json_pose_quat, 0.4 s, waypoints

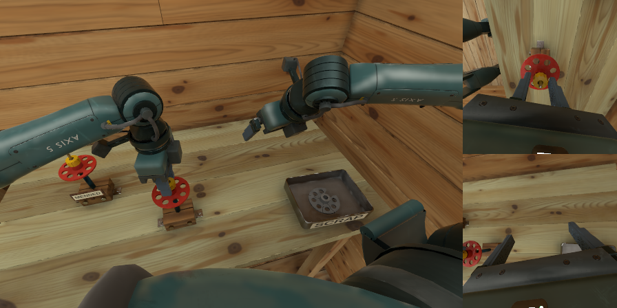R 432 -287 1027, 56 0 -83, 0 -100 0, 110. L 426 -27 966, 0 -1 -100, 93 -36 1, 36. Base. Head -25 46. Camera 103 -34 1353, 64 -30 -71, -42 -91 0
{"right": {"position": [0.432, -0.287, 1.027], "rotation": [0.002, 0.956, -0.001, 0.294], "gripper": 0.110}, "left": {"position": [0.426, -0.027, 0.966], "rotation": [0.004, 0.826, 0.564, -0.001], "gripper": 0.036}, "base": [0.000, 0.000, 0.000], "head": [-0.435, 0.794]}

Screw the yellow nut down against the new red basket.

{"left": {"rotation": [0.004, 0.821, 0.571, -0.001], "gripper": 0.000}}
